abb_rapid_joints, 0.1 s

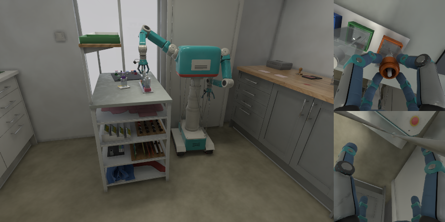R joints -34 7 -26 122 -6 -87 28, 130 -214 580, -1 0 -100, 98 -21 -1, 126, tips 0 -73 123, 72 0 123, 0 72 123, -72 0 123. L joints 146 85 63 119 65 60 -103, -159 561 959, 2 -1 -100, 24 97 0, 37, tips 0 25 123, 25 0 123, 0 -26 123, -25 0 123. Torso joints 389. Base. Camera -1876 575 1356, 90 -13 -42, -13 -99 2
T_ROB_R: MoveAbsJ [-33.7,7.1,-25.9,121.9,-6.2,-86.8,28.3], vmax, fine, tool0;
T_ROB_R: g_MoveTo 126.1;
T_ROB_R: Set_thumb [0.0,-72.6,123.2];
T_ROB_R: Set_index [72.4,0.0,123.3];
T_ROB_R: Set_middle [0.0,72.4,123.3];
T_ROB_R: Set_ring [-72.4,0.0,123.3];
T_ROB_L: MoveAbsJ [146.0,84.9,62.8,118.7,64.7,60.3,-103.1], vmax, fine, tool0;
T_ROB_L: g_MoveTo 37.3;
T_ROB_L: Set_thumb [0.0,25.0,123.0];
T_ROB_L: Set_index [24.9,0.0,122.7];
T_ROB_L: Set_middle [0.0,-25.6,122.8];
T_ROB_L: Set_ring [-25.4,0.0,122.7];
Set_torso [388.9];
Set_base [0.0,0.0,0.0];

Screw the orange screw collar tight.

T_ROB_L: MoveAbsJ [141.9,85.8,65.1,118.9,66.6,62.3,-75.2], vmax, fine, tool0;
T_ROB_L: g_MoveTo 39.6;
T_ROB_L: Set_thumb [0.0,27.0,123.0];
T_ROB_L: Set_index [26.9,0.0,122.7];
T_ROB_L: Set_middle [0.0,-26.4,122.8];
T_ROB_L: Set_ring [-25.9,0.0,122.7];
